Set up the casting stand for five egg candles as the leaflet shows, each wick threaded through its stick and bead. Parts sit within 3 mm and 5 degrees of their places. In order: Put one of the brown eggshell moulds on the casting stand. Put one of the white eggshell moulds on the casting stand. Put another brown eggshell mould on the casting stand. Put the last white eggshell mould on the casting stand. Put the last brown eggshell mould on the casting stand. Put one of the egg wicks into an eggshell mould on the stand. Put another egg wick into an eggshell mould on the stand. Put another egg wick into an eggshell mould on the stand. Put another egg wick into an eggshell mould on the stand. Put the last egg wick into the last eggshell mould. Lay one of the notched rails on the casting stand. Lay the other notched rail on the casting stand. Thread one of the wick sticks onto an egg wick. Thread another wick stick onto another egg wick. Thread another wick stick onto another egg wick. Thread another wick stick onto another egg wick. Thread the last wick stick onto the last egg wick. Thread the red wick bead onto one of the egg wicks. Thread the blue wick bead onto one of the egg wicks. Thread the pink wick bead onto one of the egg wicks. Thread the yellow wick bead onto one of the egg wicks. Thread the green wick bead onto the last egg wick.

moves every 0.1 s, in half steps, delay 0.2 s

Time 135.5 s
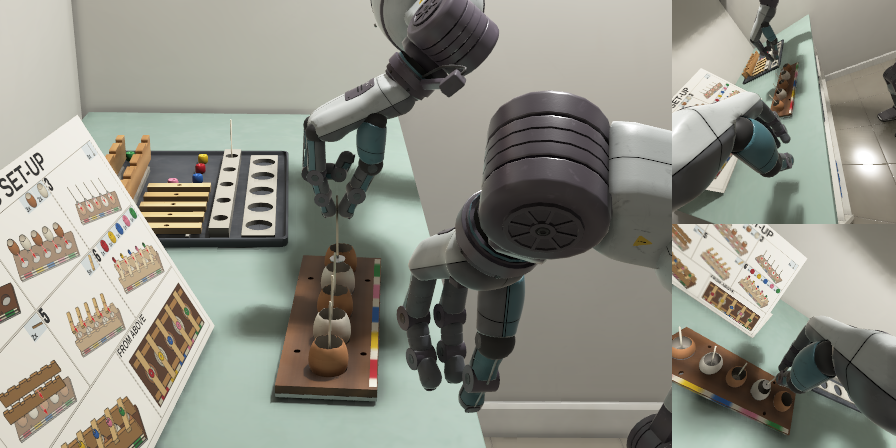C522 R502603521494600501400494504000t522548653i524569655m509554591e531539635 L527601418500600500541500409020t521462653i530422655m506422654e644562388

R502504500498502502500
R502508502
R504518502498500502500
R502524500
R502530500498500502500
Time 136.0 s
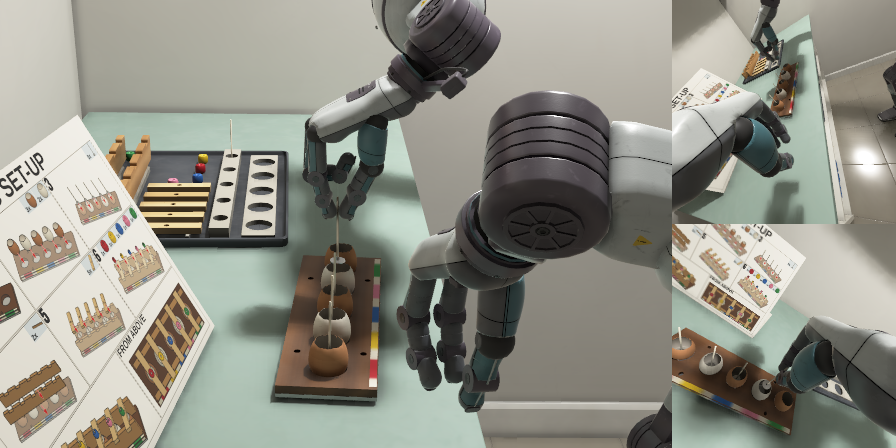C522 R502604521493600500400493505000t522548653i524569655m509554591e532540635 L527601418500600500541500409020t521462653i530422655m506422654e644562388

R500530500e502510500
R500530500
R500528500
R500524500
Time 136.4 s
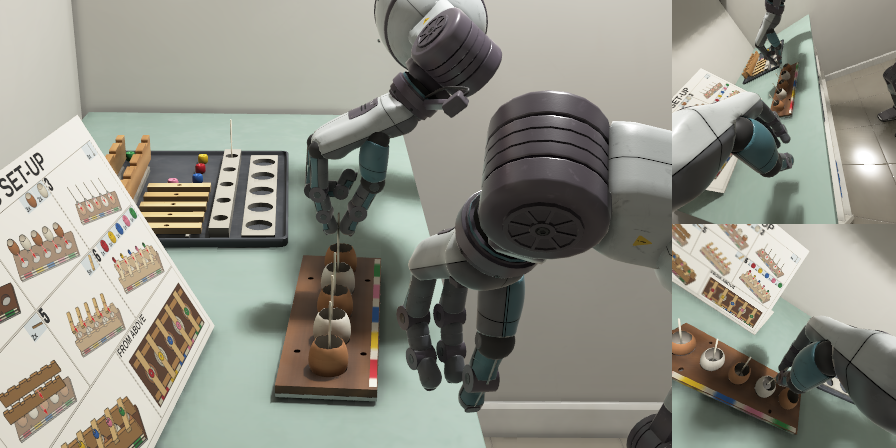C522 R503610521491600499400492505000t522548653i524569655m509554591e532543635 L527601418500600500541500409020t521462653i530422655m506422654e644562388

R500520500
R500512500
R500506500
hold
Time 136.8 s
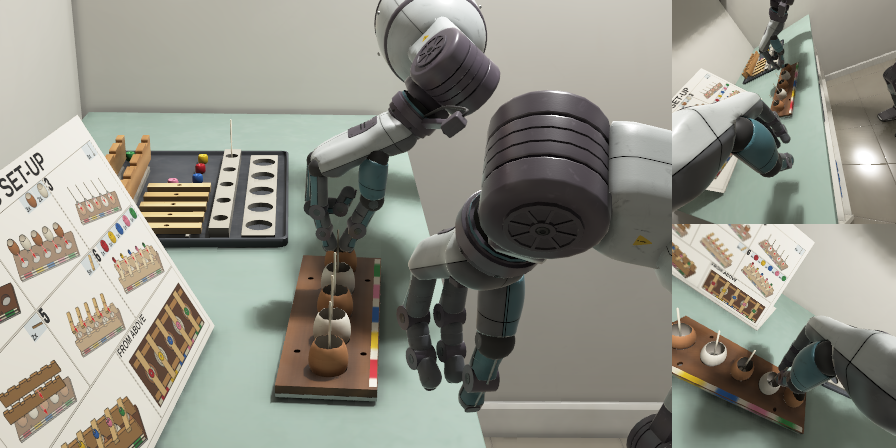C522 R503615521492600499400492505000t522548653i524569655m509554591e533546635 L527601418500600500541500409020t521462653i530422655m506422654e644562388

hold
hold
hold
R500500500500498500500t500501500
Rt500499500i500501500
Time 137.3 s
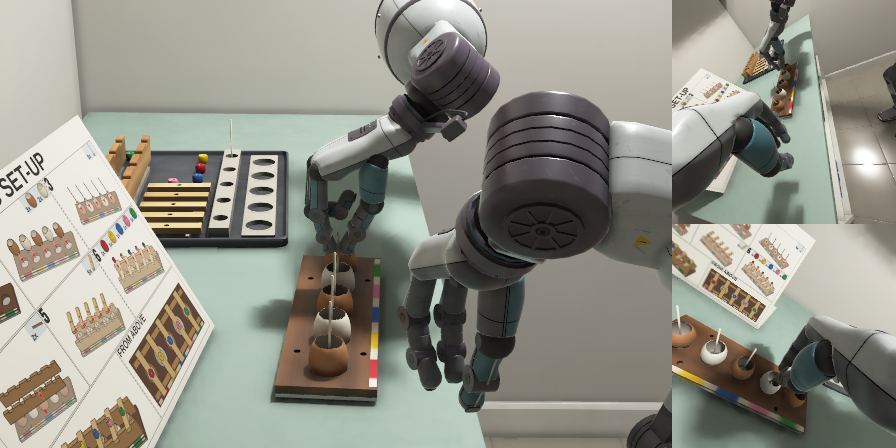C522 R503616521491600499400492505000t522548653i525569655m509554591e533546635 L527601418500600500541500409020t521462653i530422655m506422654e644562388

hold
Rt500498500i500501500
Ri500502500
Rt500496500i499504500m500500501
Rt500494500i499505500
R500492500m500500502
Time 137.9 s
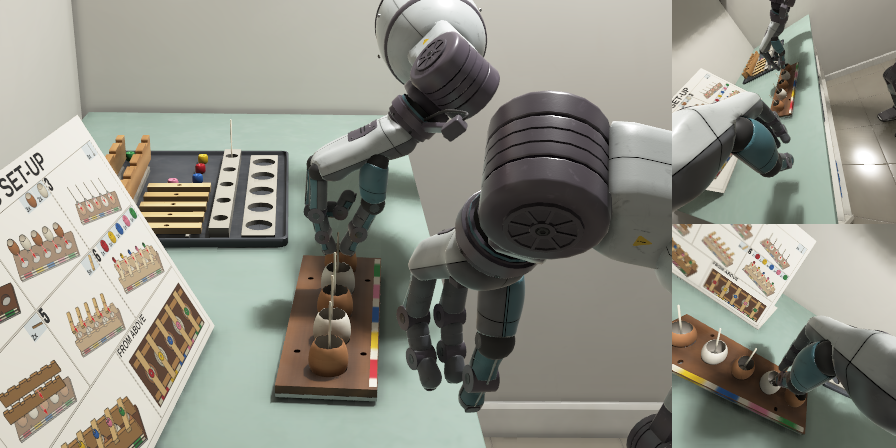C522 R503616521491600499400492504000t521546653i524571655m509554591e533546635 L527601418500600500541500409020t521462653i530422655m506422654e644562388

R500482500500502500500
R500466500e494480500
R500450500e492472502
R498434506e494466508
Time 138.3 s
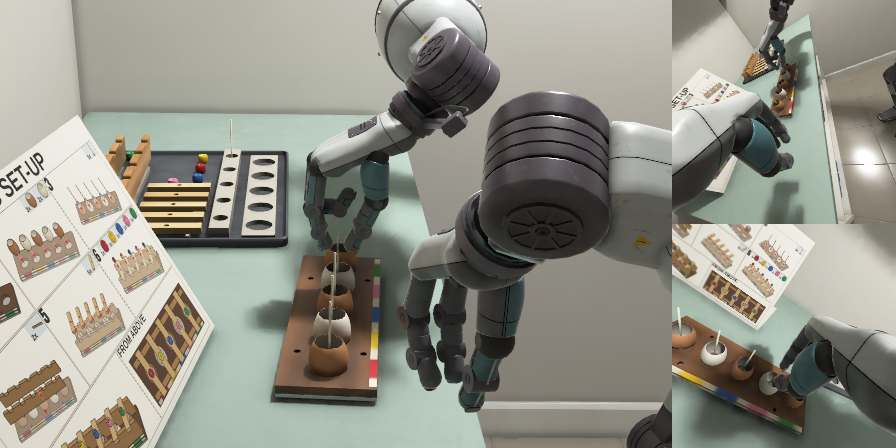C522 R503613521492600499400492505003t521541653i524575655m509554592e533544635 L527601418500600500541500409020t521462653i530422655m506422654e644562388

R498430512e496464516
R491432526e501462528
R485444542e509466542
R478464561e520470561
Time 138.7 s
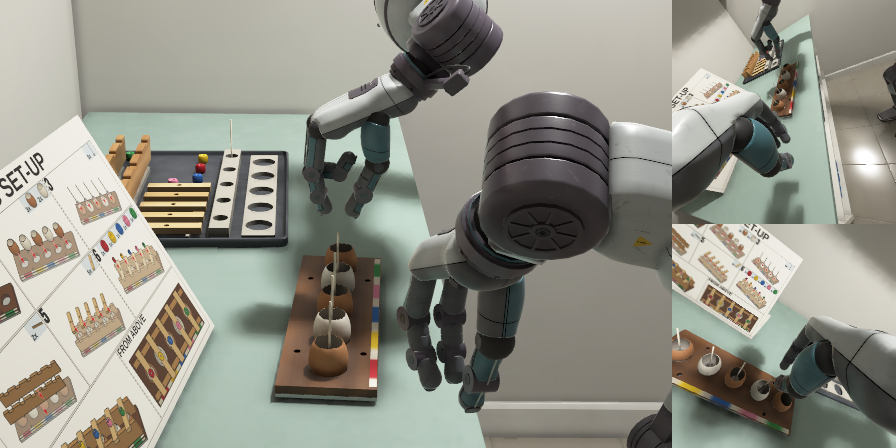C522 R502599523491600499401491505003t521541653i524575655m509554593e532536639 L527601418500600501541500409020t521462653i530422655m506422654e644562388

R472480575500498498500e530474575
R467496589e541480585
R465510601e549484590
R463512603500500500500e555482588
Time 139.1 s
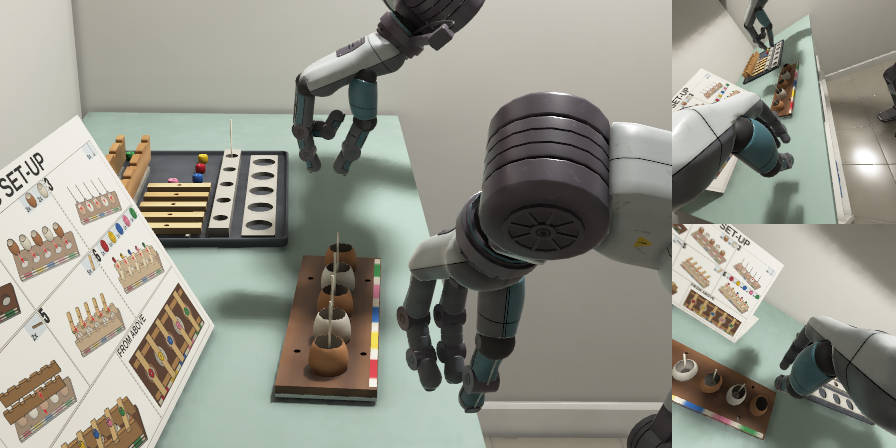C522 R497592537492600499400492504003t521541653i524575655m509554593e538530655 L527601418500600501541501409020t521462653i530422655m506422654e644562388

R463514603500498500500e558482582
R463512603e560482578
R463516605e560484572
R463512603e560482566
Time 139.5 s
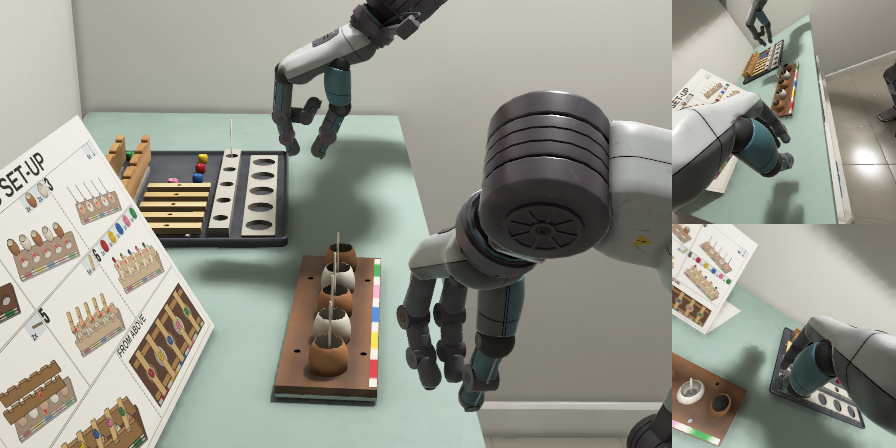C522 R488595562492600499400492503003t521541653i524575655m509554593e551527673 L527601418500600501541500409020t521462653i530422655m506422654e644562388

R463512603500498500500e560482558
R463516603e556482552
R463514603
R465516603
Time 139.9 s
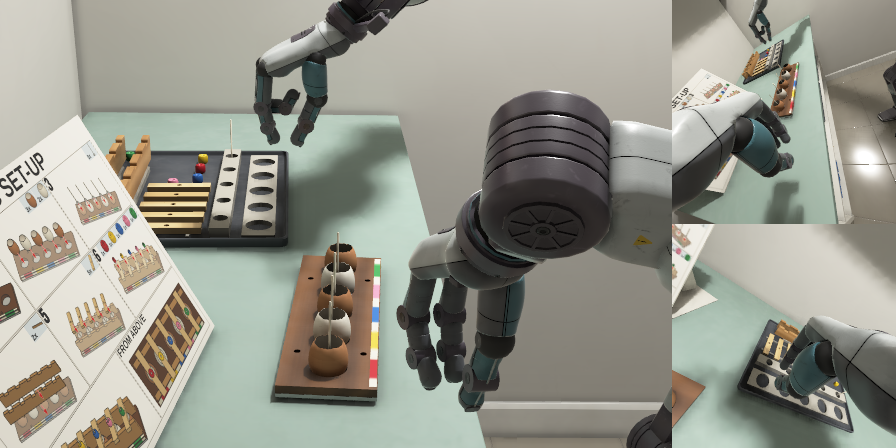C522 R481597582492600499400492502003t521541653i524575655m509554593e564522686 L527601418500600500541501409020t521462653i530422655m506422654e644562388

R463512603500498500500
R463512603
R463514603
R463514603
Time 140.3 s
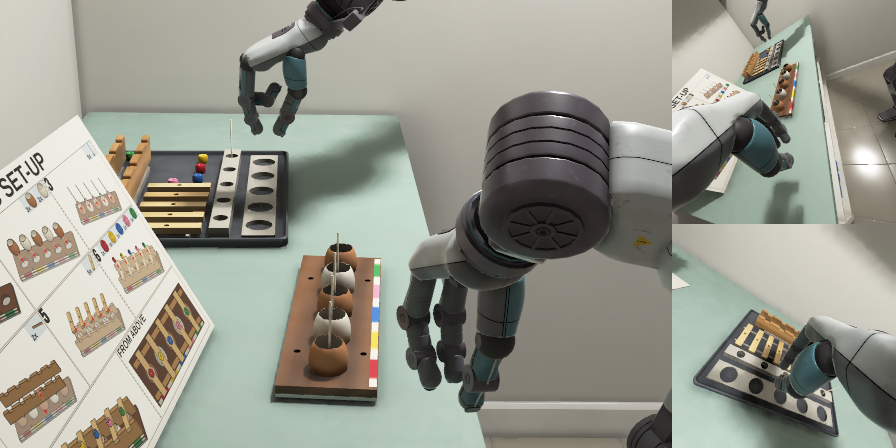C522 R473601605493600499400493501003t521541653i524575655m509554593e574520694 L527601418500600500541500409020t521462653i530422655m506422654e644562388

R463514603e529484519
R463514601500498500500
R463512601
R467516595
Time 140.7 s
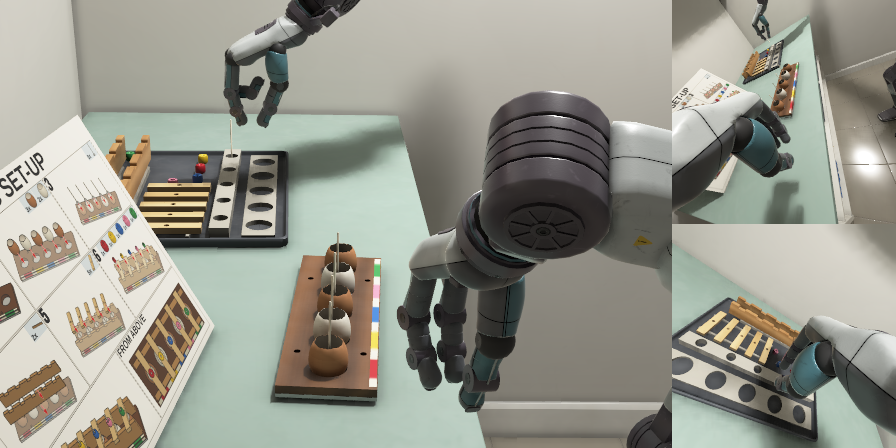C522 R463604630493600499400493501003t521541653i524575655m509554593e581517699 L527601418500600500541500409020t521462653i530422655m506422654e644562388

R469512587
R476510571
R480506555
R487504536502498502500
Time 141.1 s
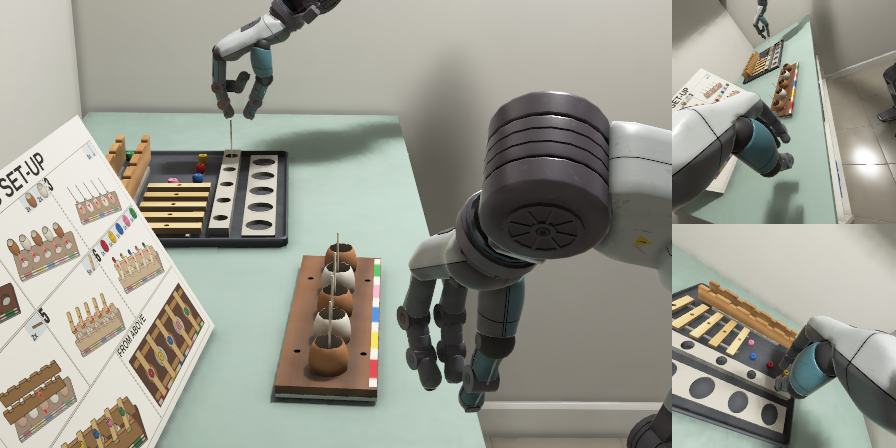C522 R457607647493600499400493500003t521541653i524575655m509554593e584517700 L527601418500600500541500409020t521462653i530422655m506422654e644562388

R491502520
R496500510500500500500
hold
hold
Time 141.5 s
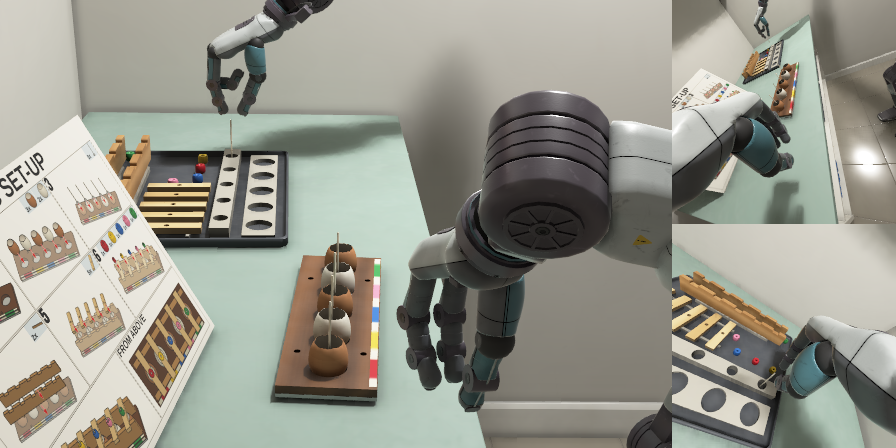C522 R455608654493600499400493499003t521541653i524575655m509554593e584517700 L527601418500600500541500409020t521462653i530422655m506422654e644562388

hold
hold
R498506494
R496514488
R496522486
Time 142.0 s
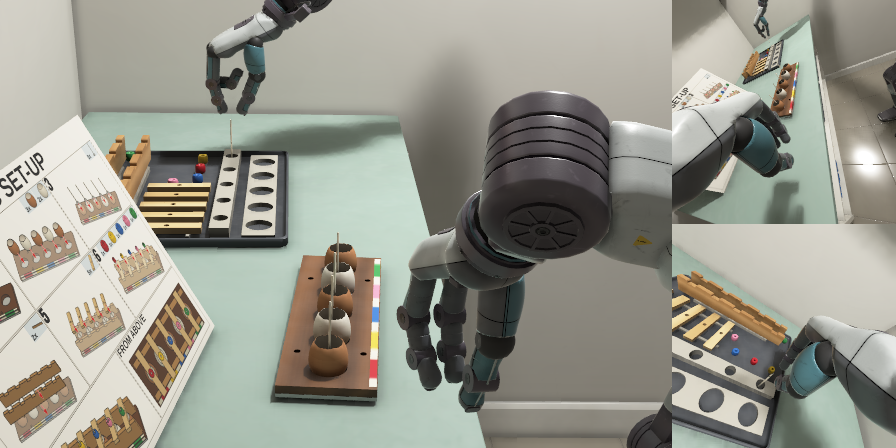C522 R454608654493600499400493500003t521541653i524575655m509554593e584517700 L527601418500600500541500409020t521462653i530422655m506422654e644562388

R496528490
R498530494
R500528498
R500520500e492498496
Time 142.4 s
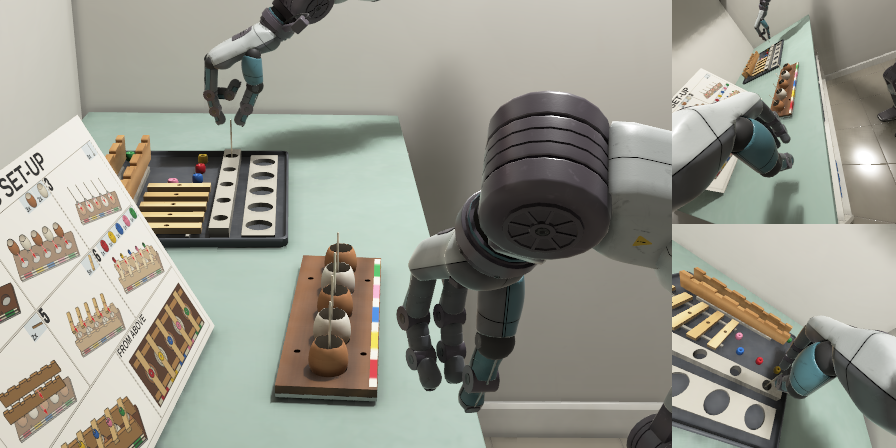C522 R454613652493600499400493500003t521541653i524575655m509554593e581519699 L527601418500600500541500409020t521462653i530422655m506422654e644562388

R500512500t500502500i500498500
Rt500506500i501495500
R500504500
Rt500505500i501495500
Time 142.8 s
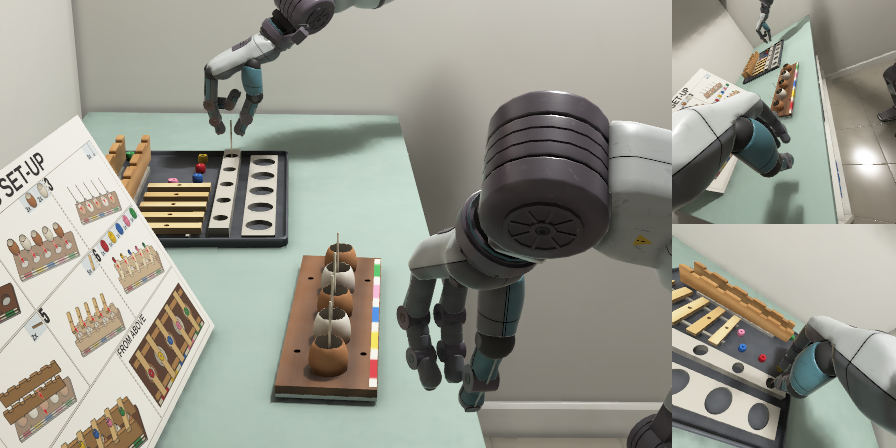C522 R454616652493600499400493500000t521543653i524573655m509554593e580519698 L527601418500600500541500409020t521462653i530422655m506422654e644562388

Rt500504500i500495500
Rt500504500i500495500
Rt500501499i500498499
Rm500500499
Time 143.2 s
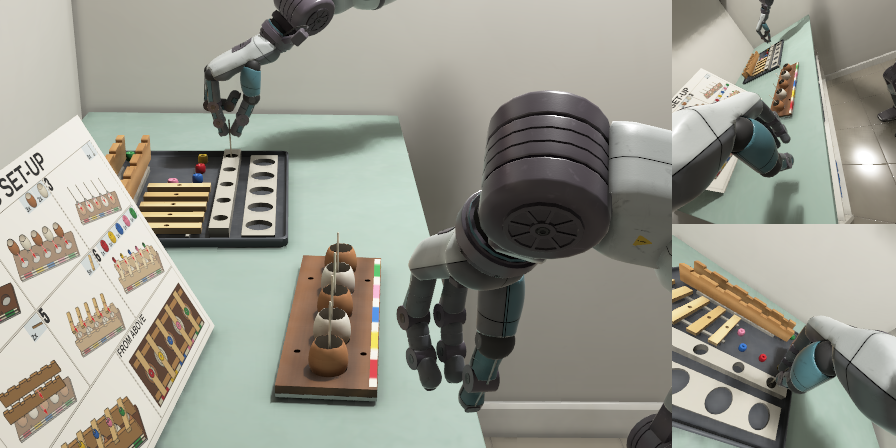C522 R454617652493600499400493500000t521548654i524568656m509554593e580519698 L527601418500600500541500409020t521462653i530422655m506422654e644562388

Ri500500499
Rt500501500m500500498
hold
R502496500
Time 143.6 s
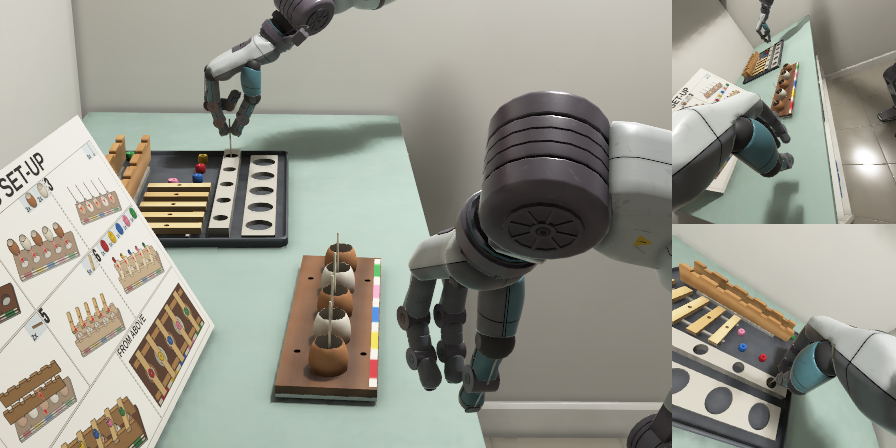C522 R454617652493600499400493500000t521548653i525569655m509554591e580519698 L527601418500600500541500409020t521462653i530422655m506422654e644562388

R502486500
R500470500
R500448500
R500434500
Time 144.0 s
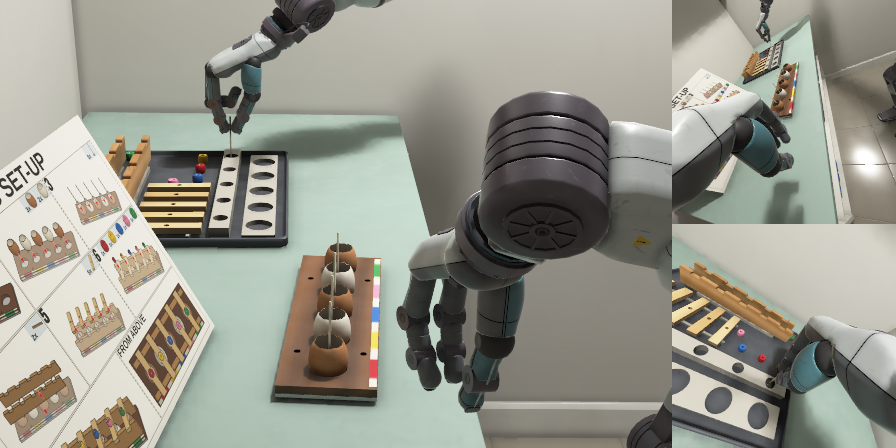C522 R454613652493600499400493500000t521548653i525569655m509554591e581518699 L527601418500600500541500409020t521462653i530422655m506422654e644562388

R500444500
R500462502
R500482500
hold
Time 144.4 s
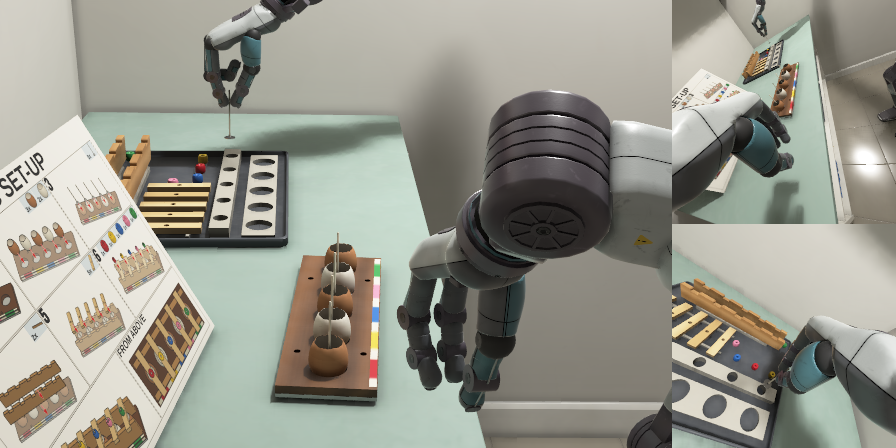C522 R454601652492600499400492500000t521548653i525569655m509554591e584516700 L527601418500600500541500409020t521462653i530422655m506422654e644562388

hold
R500494498
R502488494
R509486482
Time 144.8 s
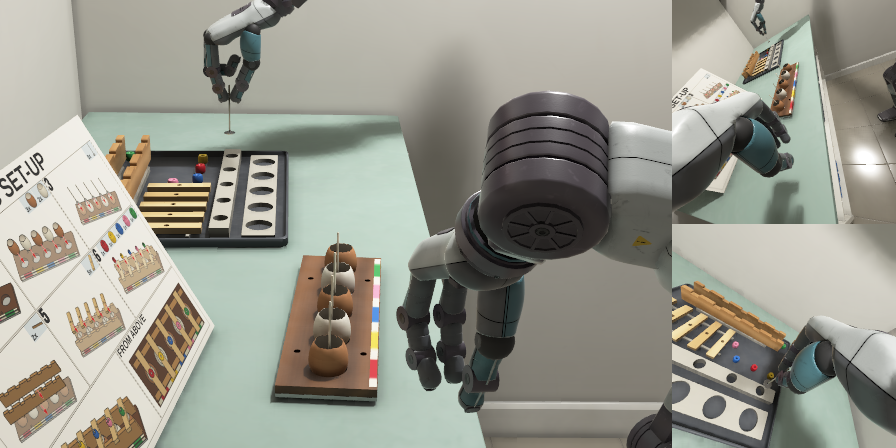C522 R454601652493600499400493500000t521548653i525569655m509554591e584515700 L527601418500600500541500409020t521462653i530422655m506422654e644562388

R515486468
R519486453
R526488437500502500500
R534494421
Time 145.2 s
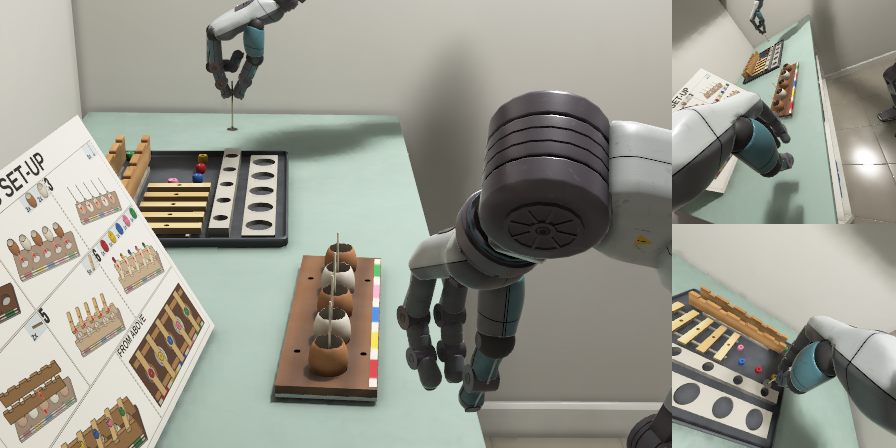C522 R457598645493600499400493500000t521548653i525569655m509554591e584515701 L527601418500600500541500409020t521462653i530422655m506422654e644562388

R539498411
R541500405e478502487
R541502403500502500500
R541502401
